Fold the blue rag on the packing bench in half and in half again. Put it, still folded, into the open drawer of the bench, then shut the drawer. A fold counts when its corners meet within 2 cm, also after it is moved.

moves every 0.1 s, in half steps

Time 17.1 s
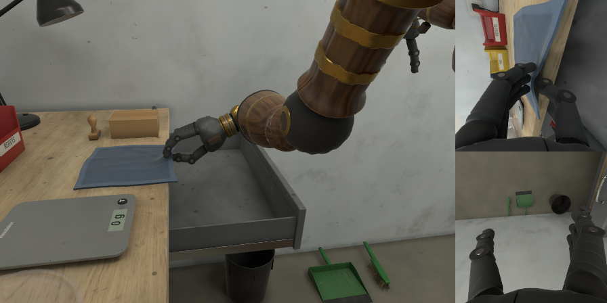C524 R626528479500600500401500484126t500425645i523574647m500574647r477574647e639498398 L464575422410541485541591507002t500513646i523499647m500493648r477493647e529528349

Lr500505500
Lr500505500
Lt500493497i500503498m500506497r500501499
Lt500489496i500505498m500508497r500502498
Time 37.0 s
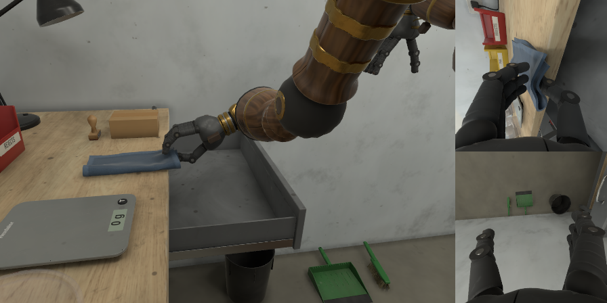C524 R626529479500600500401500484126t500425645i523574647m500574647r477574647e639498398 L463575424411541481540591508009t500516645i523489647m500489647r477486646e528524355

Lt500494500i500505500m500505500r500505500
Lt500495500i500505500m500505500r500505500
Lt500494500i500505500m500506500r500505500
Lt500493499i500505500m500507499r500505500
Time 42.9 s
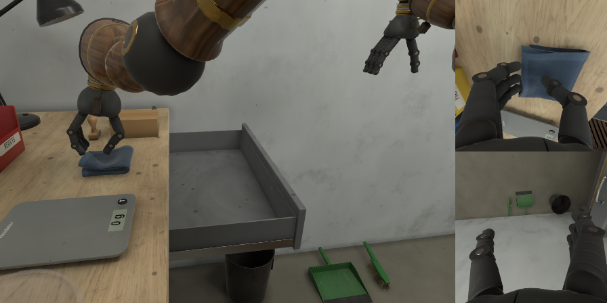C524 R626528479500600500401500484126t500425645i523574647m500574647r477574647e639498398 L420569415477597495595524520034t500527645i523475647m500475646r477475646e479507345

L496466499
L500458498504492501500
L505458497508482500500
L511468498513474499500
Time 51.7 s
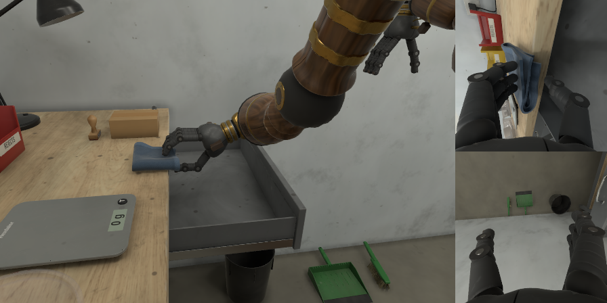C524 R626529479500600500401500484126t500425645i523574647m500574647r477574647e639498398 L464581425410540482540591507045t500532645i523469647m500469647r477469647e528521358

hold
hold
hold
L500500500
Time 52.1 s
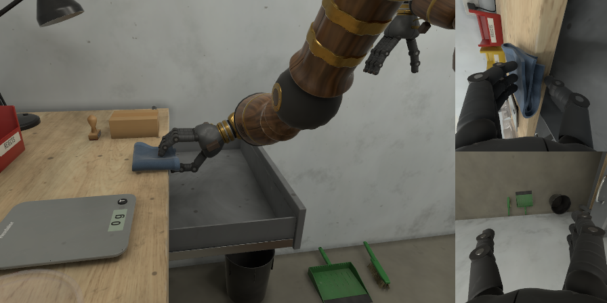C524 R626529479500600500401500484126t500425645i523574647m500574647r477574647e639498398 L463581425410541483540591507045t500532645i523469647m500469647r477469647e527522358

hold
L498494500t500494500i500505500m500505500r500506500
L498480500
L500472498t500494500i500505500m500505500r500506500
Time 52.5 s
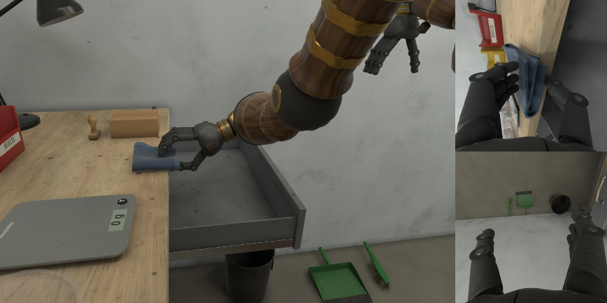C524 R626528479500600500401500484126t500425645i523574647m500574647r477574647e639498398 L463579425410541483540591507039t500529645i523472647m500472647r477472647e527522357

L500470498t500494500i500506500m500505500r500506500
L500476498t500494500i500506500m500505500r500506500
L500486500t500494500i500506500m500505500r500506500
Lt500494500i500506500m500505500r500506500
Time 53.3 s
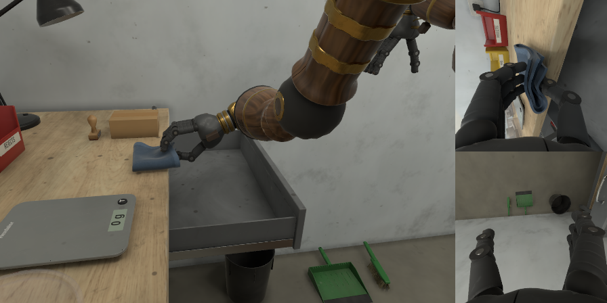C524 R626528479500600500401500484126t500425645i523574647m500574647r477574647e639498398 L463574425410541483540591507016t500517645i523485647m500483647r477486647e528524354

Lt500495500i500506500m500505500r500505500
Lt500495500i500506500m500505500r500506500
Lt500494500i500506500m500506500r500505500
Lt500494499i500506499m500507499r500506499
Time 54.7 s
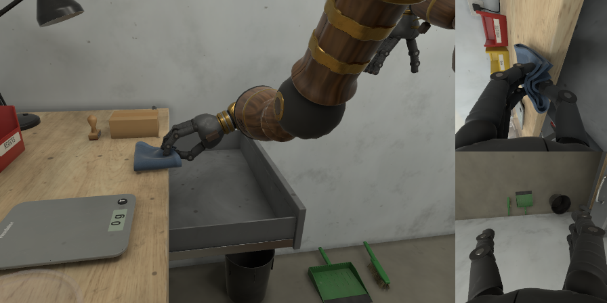C524 R626528479500600500401500484126t500425645i523574647m500574647r477574647e639498398 L463574425410541483540591507007t500513646i523498646m500488648r477497646e528524354

L516500500500500498500
L533502500501502496500
L541516499502504492500
L541534499500504490500
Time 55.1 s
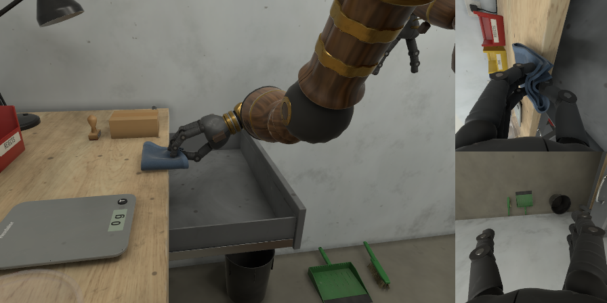C524 R626529479500600500401500484126t500425645i523574647m500574647r477574647e639498398 L467575425411543484542590507007t500513646i523498646m500488648r477497646e531525353

L532550495500504490500
L522558495502506490500
L514564493501506488500
L510564492501506486500
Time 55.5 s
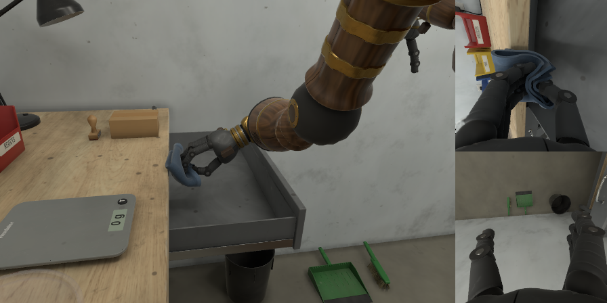C524 R626528479500600500401500484126t500425645i523574647m500574647r477574647e639498398 L474589424415551488550586506007t500513646i523498646m500488648r477497646e533526353

L504562493501506486500
L502562492502508484500
L509558496502508482500
L523554497503508480500
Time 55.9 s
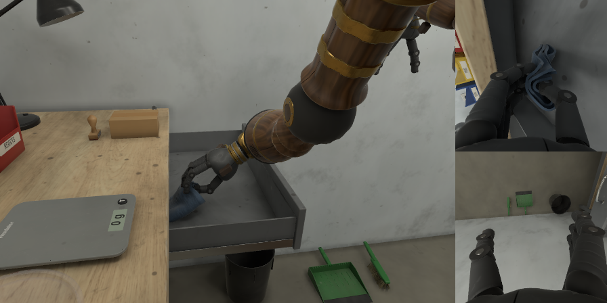C524 R626528479500600500401500484126t500425645i523574647m500574647r477574647e639498398 L475602423421560493560580504007t500513646i523498646m500488648r477498646e531525353

L543540502502508482500
L557526503502508482500
L560514506502508484500
L556510507501508486500
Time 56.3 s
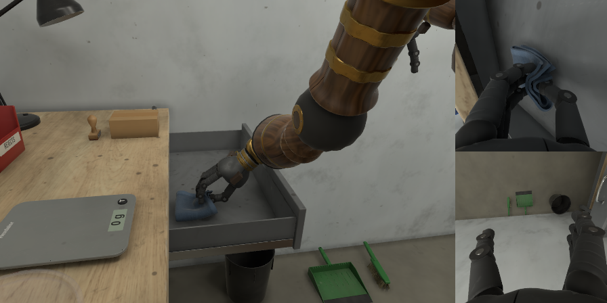C524 R626529479500600500401500484126t500425645i523574647m500574647r477574647e639498398 L486609424429570498570571501007t500513646i523498646m500488648r477498645e535527350

L544508506500506490500
L532504505502504492500
L516502502
L504502499500500498500
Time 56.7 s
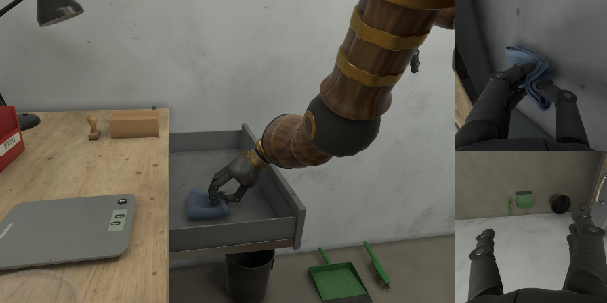C524 R626529479500600500401500484126t500425645i523574647m500574647r477574647e639498398 L494611425433574501574567499007t500513646i523498646m500488648r477498645e538528348

hold
L500498500
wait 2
Li500505498
Lt500491496i500500499m500506498r500498500
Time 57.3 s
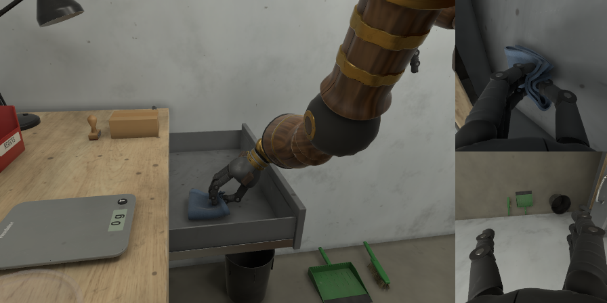C524 R626528479500600500401500484126t500425645i523574647m500574647r477574647e639498398 L494611425433574501574567500007t500513646i523498646m500488648r477498645e538528348

Lt500504498i500487501m500495499r500486501
Lt500514499i500482500m500486499r500477501
Lt500517499i500477501m500484499r500477501
Lt500516499i500482500m500486499
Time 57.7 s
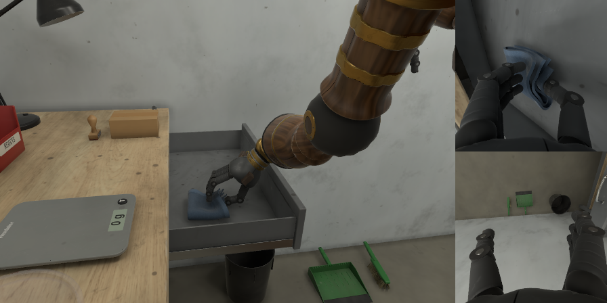C524 R626528479500600500401500484126t500425645i523574647m500574647r477574647e639498398 L494611425433574501574567500032t500525645i523479647m500475647r477476647e538528348

Lt500508500i500489500m500494500
Lt500503500i500496500
hold
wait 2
L508496500500500498500
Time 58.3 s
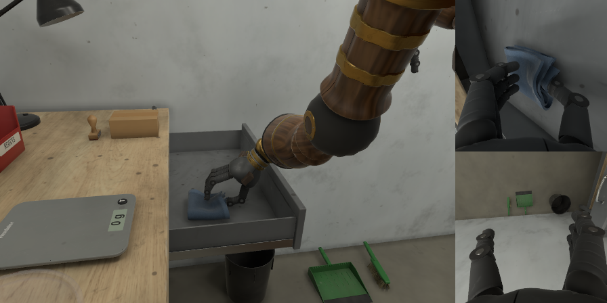C524 R626528479500600500401500484126t500425645i523574647m500574647r477574647e639498398 L494611425433575501575567500041t500530645i523472647m500472647r477471647e538528348

L518490502499500494500r500501500
L532480505501498486500
L539468507503496480500
L538456505502496472500
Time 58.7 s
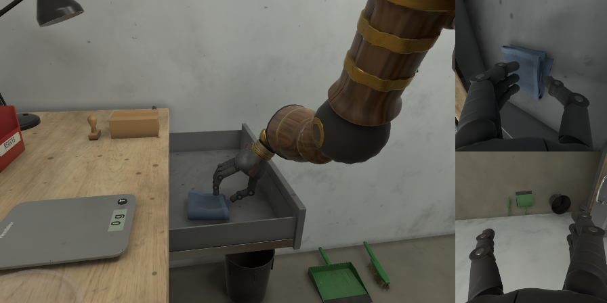C524 R626529479500600500401500484126t500425645i523574647m500574647r477574647e639498398 L501606426443582500582557502041t500530645i523472647m500472647r477472647e540530346

L530444503501496467500
L518428500502496464500
L509418496502496464500
L504412493502496464500
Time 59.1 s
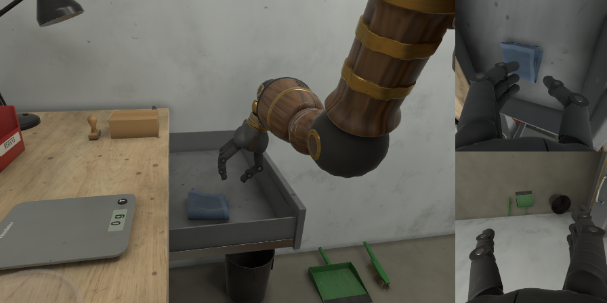C524 R626528479500600500401500484126t500425645i523574647m500574647r477574647e639498399 L506590426466594501594534505041t500530645i523472647m500472647r477472647e538532340

L502414492502496464500
L501440494500498475500
L499476498
hold
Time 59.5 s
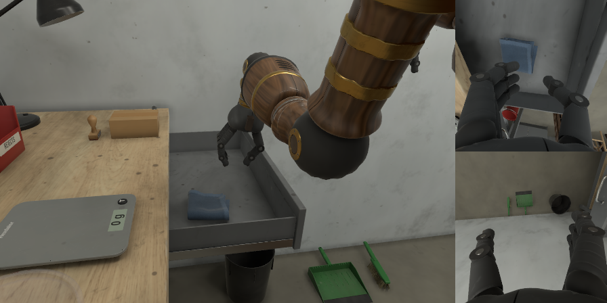C524 R626528478500600500401500484126t500425645i523574647m500574647r477574647e639498398 L506580425480598502598520506041t500530645i523472647m500472647r477472647e531532340

hold
L500508502500514498500t500498500i500503500m500503500r500503500
L497516503502530499500t500495500i500505500m500505500r500505500
L495520503502538499500i500505500m500505500r500505500
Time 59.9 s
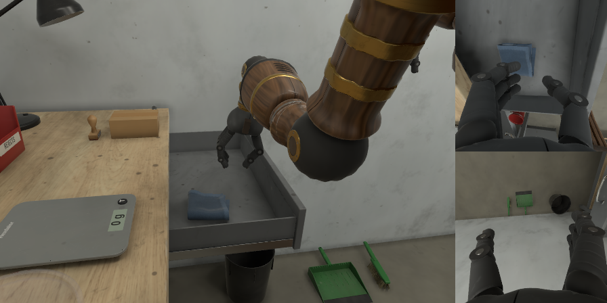C524 R626529479500600500401500484126t500425645i523574647m500574647r477574647e639498398 L506583426482598505598519492035t500528645i523475647m500475647r477475647e531533339

L497518505500538498500t500495500i500505500m500505500r500505500
L497518505500536498500t500498500i500501500m500501500r500501500
L497520505502536499500t500497499i500502499m500502499r500502499
L499520506502538499500t500497500i500502500m500502500r500501500
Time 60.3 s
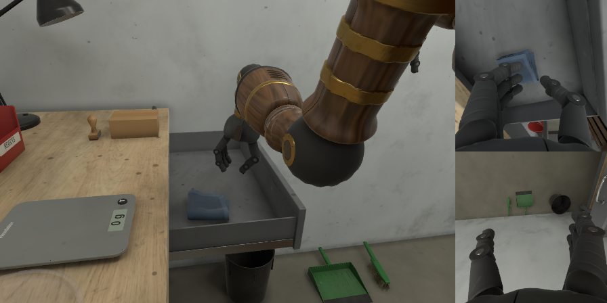C524 R626529479500600500401500484126t500425645i523574647m500574647r477574647e639498398 L505587427485598510592518465029t500524645i523478646m500478646r477479646e529533337

L497518503502538499500t500497500i500502500m500502500r500502500
L497518503500538498500t500494498i500503499m500503499r500504499
L497520503500536498500t500501500i500499500m500499500r500499500
L496520507503536497500t500500501i500499500m500500501r500499500
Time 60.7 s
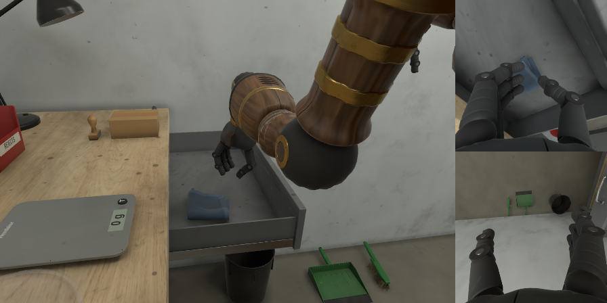C524 R626528478500600500401500484126t500425645i523574647m500574647r477574647e639498398 L505591428490598515579517441024t500521644i523480646m500480646r477480646e526534335

L497520505503538497500i500499501m500499501
L497520503500538498500
L497520503500536498500
L499522506502536499500
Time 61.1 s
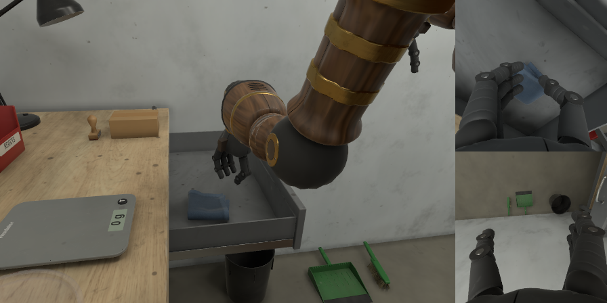C524 R626528479500600500401500484126t500425645i523574647m500574647r477574647e639498398 L504596430496598517559516421025t500522645i523479647m500479647r477479646e523533335

L497524503502536499500
L497526503502538499500
L497526503502538499500
L500530502500536498500
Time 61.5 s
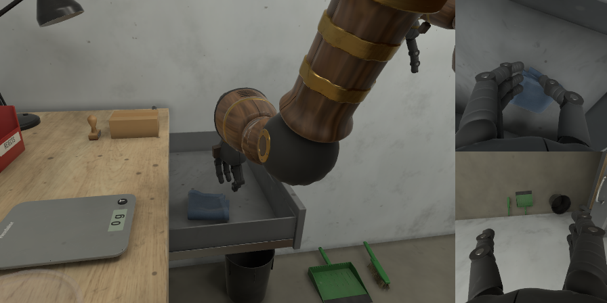C524 R626528479500600500401500484126t500425645i523574647m500574647r477574647e639498398 L504602430502598519535517408025t500522645i523479647m500479647r477479646e520533336

L500532500500536498500
L498532500502536499500
L498530500502532499500
L499520498500520498500
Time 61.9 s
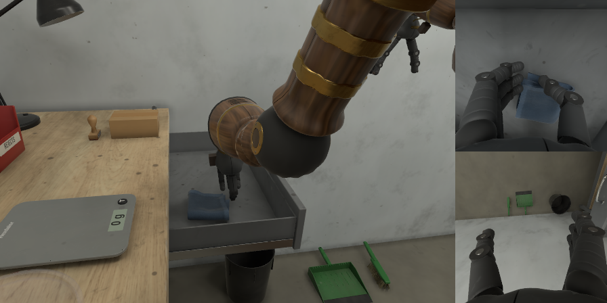C524 R626528479500600500401500484126t500425645i523574647m500574647r477574647e639498398 L504609430508598518512517402025t500522645i523479647m500479647r477479646e518531338

L500506498
hold
hold
hold
hold
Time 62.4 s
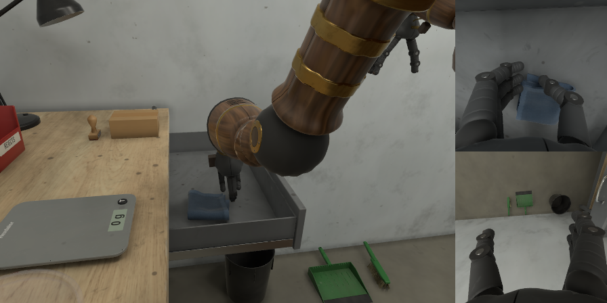C524 R626528479500600500401500484126t500425645i523574647m500574647r477574647e639498398 L504609430509598518510517402025t500522645i523479647m500479647r477479646e518531339

L500502500
L498506501502498500500
L497508503
L498510501
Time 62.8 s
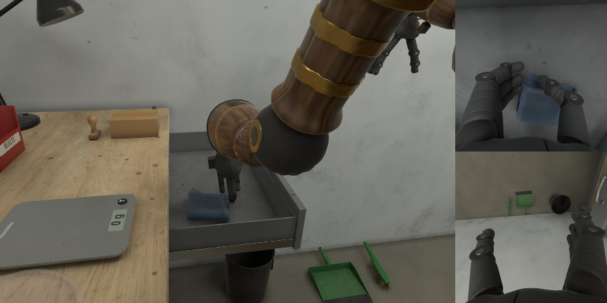C524 R626528479500600500401500484126t500425645i523574647m500574647r477574647e639498398 L503611431509598519511518402025t500522645i523479647m500479647r477479646e518531339

L498510501
L500510500
L500510498
L500510498
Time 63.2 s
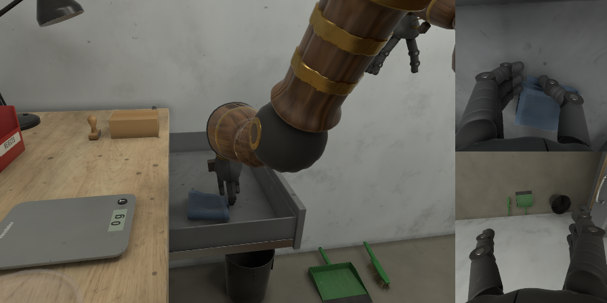C524 R626528479500600500401500484126t500425645i523574647m500574647r477574647e639498398 L503613431509598519511518402025t500522645i523479647m500479647r477479646e518530340

L500510500
L500510500
L500510500
L500512500
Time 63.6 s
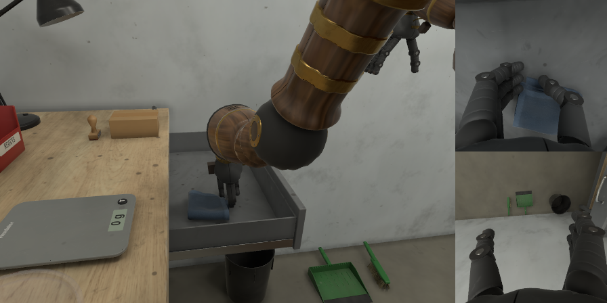C524 R626528478500600500401500484126t500425645i523574647m500574647r477574647e639498398 L503615431509598519511518402025t500522645i523479647m500479647r477479646e518530341

L500500500t500501500r500500501
L500498500
hold
hold
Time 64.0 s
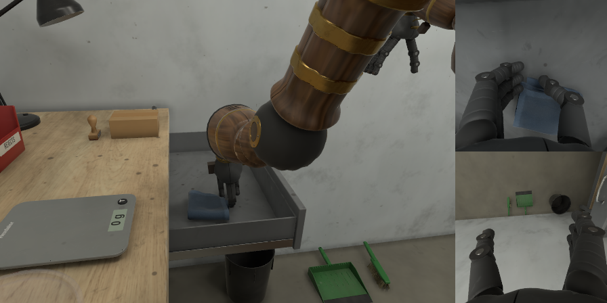C524 R626529479500600500401500484126t500425645i523574647m500574647r477574647e639498398 L503615431509598519511518402026t500522645i523479647m500479647r477480647e518530341

hold
hold
L498502500500498502500t500498500i500501500m500502500r500502500
L500504502t500494498i500503499m500504499r500504499
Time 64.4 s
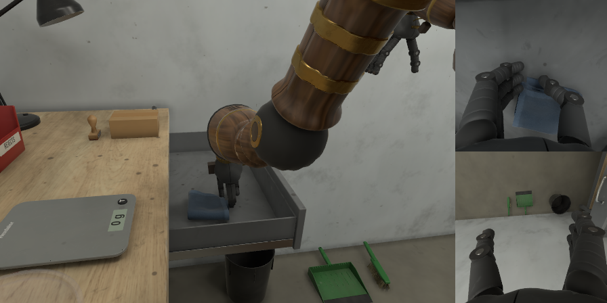C524 R626528478500600500401500484126t500425645i523574647m500574647r477574647e639498398 L503615431508598519512518402024t500522645i523480647m500480647r477480647e518530341

L502504500500510500500t500490496i500505498m500506498r500506498
L505502497500524500500t500489496i500506498m500506498r500506498
L505500497501530502500r500505499
L505500497501528502500t500495499i500503500
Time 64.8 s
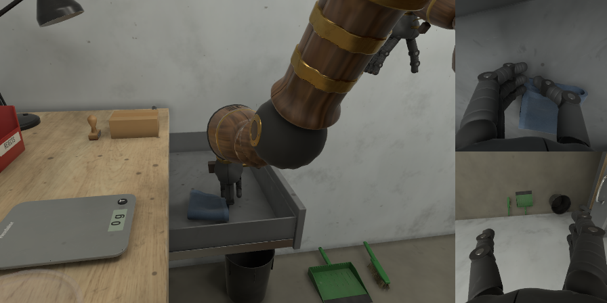C524 R626529479500600500401500484126t500425645i523574647m500574647r477574647e639498398 L504615431510598518495519402008t500512641i523485645m500486645r477486645e518530342

L505500497502524500500i500502500m500502500r500502500
L502500499502520500500
L500500498500512500500t500502502m500500501r500500501
Lt500503502i500500501
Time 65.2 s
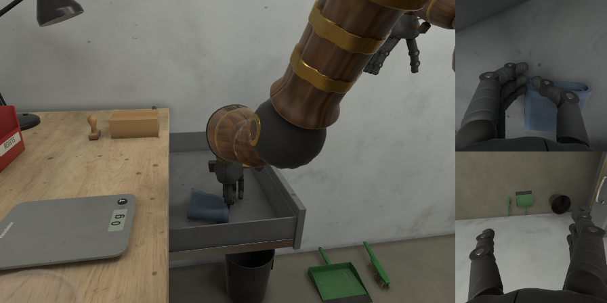C524 R626528479500600500401500484126t500425645i523574647m500574647r477574647e639498398 L504615430511598517483519403007t500511642i523486645m500487645r477487645e518530342

Lt500504502i500499501m500499501r500499501
L500500500500500500500
L500498500t500503501
L500492500t500505502i500496501m500497501r500496501
L500484498t500511502i500491501m500491501r500490501
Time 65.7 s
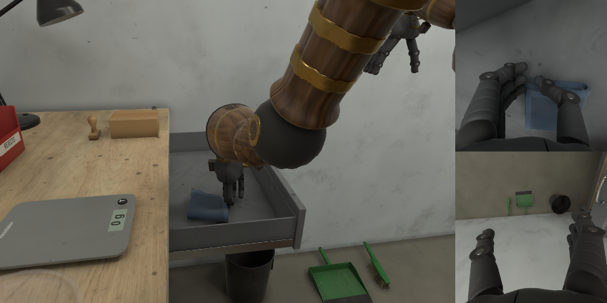C524 R626528479500600500401500484126t500425645i523574647m500574647r477574647e639498398 L504614430511598517483519403013t500515644i523484646m500485646r477485646e518530342

L500478500t500515501i500487500m500487500r500487500
L500478502i500489500m500489500r500489500
L497480505
L496482509
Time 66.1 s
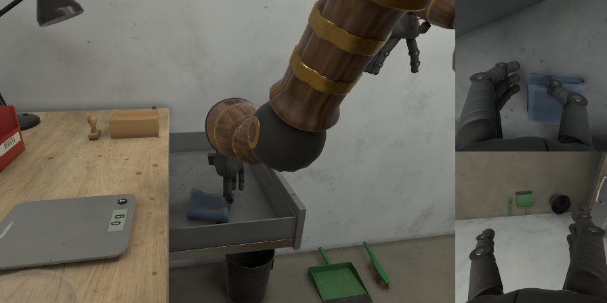C524 R626528478500600500401500484126t500425645i523574647m500574647r477574647e639498398 L504610431511598517483519403038t500528645i523472646m500473647r477473646e517530340

L495482511i500499500
L493484511
L496490507
hold
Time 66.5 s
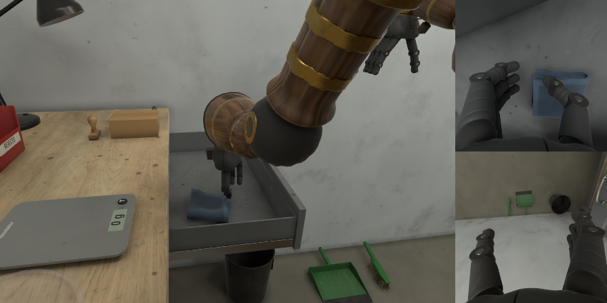C524 R626528479500600500401500484126t500425645i523574647m500574647r477574647e639498398 L503607433512598517483519403039t500529645i523472646m500472647r477473646e517529342

hold
hold
L498504500497490497500t500499500i500501500m500501500
L494510499493482496500t500495499i500502500m500503499r500502500
L494510501491478496500t500499500i500501500m500501500r500501500
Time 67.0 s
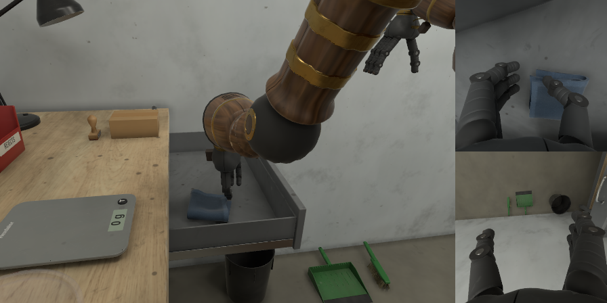C524 R626528478500600500401500484126t500425645i523574647m500574647r477574647e639498398 L503608433512598515490517402038t500528645i523473646m500473647r477473646e516528344

L494508499489476493500t500495499i500502500m500503500r500503500
L494508499489476493500t500499500i500501500m500501500r500501500
L494508499491478496500t500495499i500503499m500503499r500503499
Lt500501501i500501500m500500501r500500501
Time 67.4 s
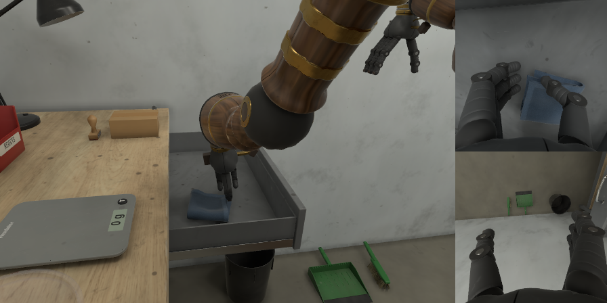C524 R626528479500600500401500484126t500425645i523574647m500574647r477574647e639498398 L501610433514599510508509401032t500525644i523474646m500475646r477475646e515526348

L500500500498496500500m500499500
Lr500499501
hold
L500502498
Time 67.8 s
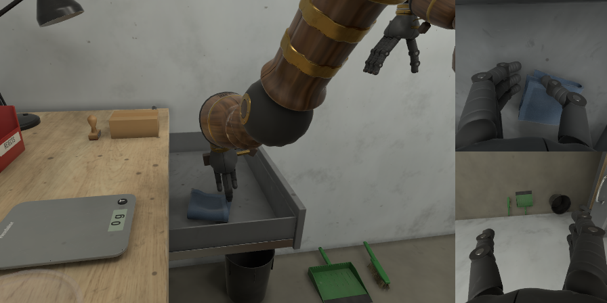C524 R626528479500600500401500484126t500425645i523574647m500574647r477574647e639498398 L501611433514599509510508401034t500526645i523475646m500475646r477474647e515525349

L500506498
L500508500
L500510500
L500510500
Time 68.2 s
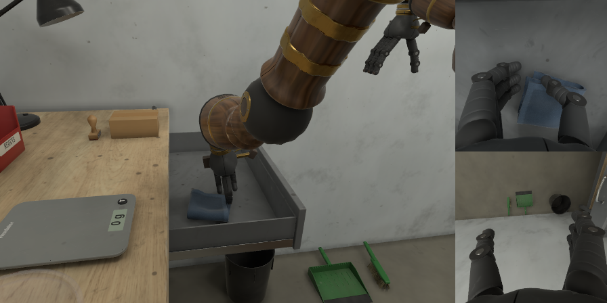C524 R626528479500600500401500484126t500425645i523574647m500574647r477574647e639498398 L501613433514599509510508401034t500526645i523475646m500474646r477474647e515525350

L500510500
L500510500
L500510500
L500510500
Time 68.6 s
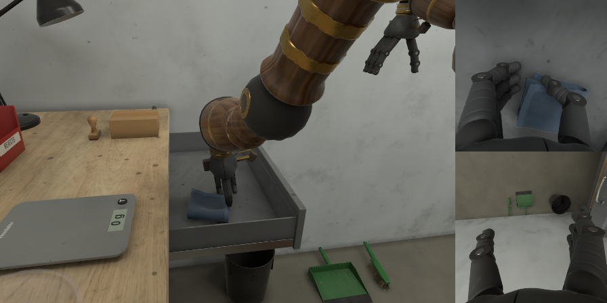C524 R626528479500600500401500484126t500425645i523574647m500574647r477574647e639498398 L501615433514599509510508401034t500526645i523475646m500474646r477474647e515524351

L500512498
L500498500
L500498500t500501500
hold
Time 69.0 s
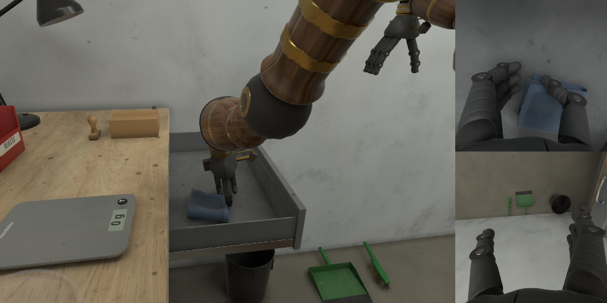C524 R626529479500600500401500484126t500425645i523574647m500574647r477574647e639498398 L501615433514599509510508401034t500527645i523475646m500474646r477474647e515523352

hold
hold
hold
L500502498
